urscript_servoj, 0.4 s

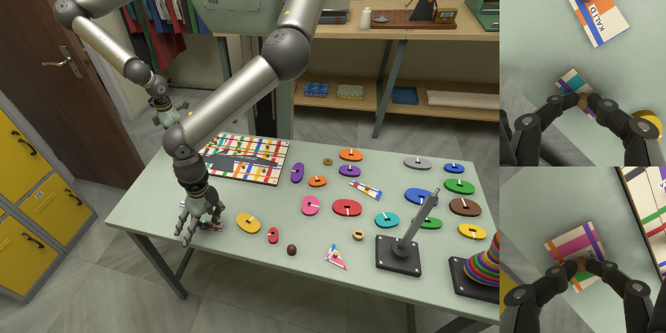R joints 75 50 -122 124 -57 -31 87, 310 -232 810, 0 0 -100, 33 95 0, 7, tips 0 -15 144, 23 95 135, 0 10 146, -23 95 135. L joints 75 10 -107 56 -65 -1 107, 599 99 808, 0 0 -100, -86 51 0, 7, tips 0 13 145, 23 -95 135, 0 -11 147, -23 -92 138. Torso joints 820. Base. Camera 926 450 1478, -61 -35 -71, -42 90 -10
servoj([1.3171, 0.8687, -2.1288, 2.1677, -0.9949, -0.5425, 1.5160]) # right
rq_move(241) # right
set_thumb([0.000, -0.015, 0.144]) # right
set_index([0.023, 0.095, 0.135]) # right
set_middle([0.000, 0.010, 0.146]) # right
set_ring([-0.023, 0.095, 0.135]) # right
servoj([1.3136, 0.1814, -1.8748, 0.9752, -1.1402, -0.0219, 1.8641]) # left
rq_move(242) # left
set_thumb([0.000, 0.013, 0.145]) # left
set_index([0.023, -0.095, 0.135]) # left
set_middle([0.000, -0.011, 0.147]) # left
set_ring([-0.023, -0.092, 0.138]) # left
set_torso([0.820])
set_base([0.000, 0.000, 0.0000])

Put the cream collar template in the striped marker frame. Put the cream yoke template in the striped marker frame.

servoj([1.4161, 0.8937, -2.1278, 2.2405, -1.0693, -0.4842, 1.4825]) # right
rq_move(255) # right
set_thumb([0.000, -0.008, 0.141]) # right
set_index([0.023, 0.088, 0.141]) # right
set_middle([0.000, -0.003, 0.141]) # right
set_ring([-0.023, 0.088, 0.141]) # right
servoj([1.3833, 0.2262, -1.8720, 1.1454, -1.1843, -0.0325, 1.7758]) # left
rq_move(255) # left
set_thumb([0.000, 0.005, 0.142]) # left
set_index([0.023, -0.084, 0.142]) # left
set_middle([0.000, 0.002, 0.141]) # left
set_ring([-0.023, -0.087, 0.141]) # left
set_base([0.000, 0.000, -0.0001])
